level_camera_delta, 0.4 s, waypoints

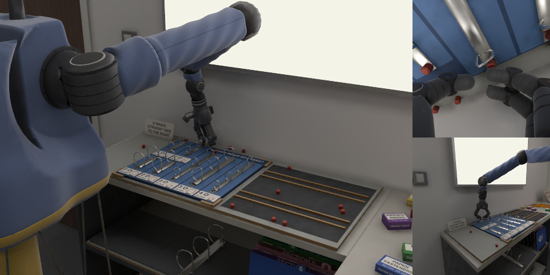R 0 779 1931, 19 98 11, -40 -3 92, 15, tips 0 -21 159, 15 15 156, -15 18 160. Base. Camera 1599, 0 36 93, 100 1 0

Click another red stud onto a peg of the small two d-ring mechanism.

R520490490499500497514t500498500i500520513m500503500 B500500500
